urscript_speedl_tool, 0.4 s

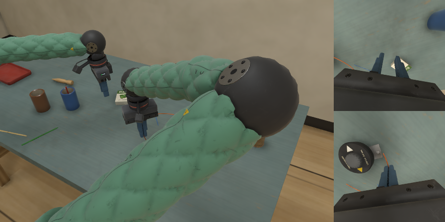R -119 656 717, 0 100 -1, -94 0 -33, 2. L -284 614 929, 0 100 0, -45 1 89, 30. Camera 742, -3 62 79, 100 5 0

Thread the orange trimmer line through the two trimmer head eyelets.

speedl(in_tool([-0.159, -0.107, 0.040, -0.01, 0.01, 0.22]), a=5) # right
rq_move(255) # right
speedl(in_tool([0.000, 0.000, 0.000, 0.00, 0.00, 0.00]), a=5) # left
rq_move(184) # left
